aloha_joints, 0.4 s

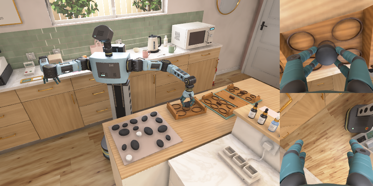R joints 98 26 84 116 82 89 -52, 78 -590 182, 0 0 -100, 0 100 0, 112, tips 19 -66 131, 19 66 131, -19 66 131, -19 -66 131. L joints 109 132 -107 94 -103 88 -115, 150 657 70, 1 0 -100, 18 -98 0, 42, tips 19 29 130, 19 -29 131, -19 -28 131, -19 27 131. Torso joints 681. Base. Camera 1317 476 916, -83 -15 -54, -15 99 -4
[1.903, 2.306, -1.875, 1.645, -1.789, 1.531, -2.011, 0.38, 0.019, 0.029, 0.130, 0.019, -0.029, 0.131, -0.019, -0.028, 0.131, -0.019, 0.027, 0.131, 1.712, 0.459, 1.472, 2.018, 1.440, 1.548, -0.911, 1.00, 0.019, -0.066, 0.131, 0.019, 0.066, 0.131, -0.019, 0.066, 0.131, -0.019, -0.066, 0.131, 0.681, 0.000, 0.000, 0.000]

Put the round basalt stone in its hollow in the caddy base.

[1.901, 2.309, -1.884, 1.647, -1.794, 1.520, -2.010, 0.24, 0.019, 0.015, 0.127, 0.019, -0.006, 0.124, -0.019, -0.006, 0.124, -0.019, 0.006, 0.124, 1.712, 0.459, 1.473, 2.017, 1.440, 1.548, -0.911, 1.00, 0.019, -0.066, 0.131, 0.019, 0.066, 0.131, -0.019, 0.066, 0.131, -0.019, -0.066, 0.131, 0.682, 0.000, 0.000, 0.000]
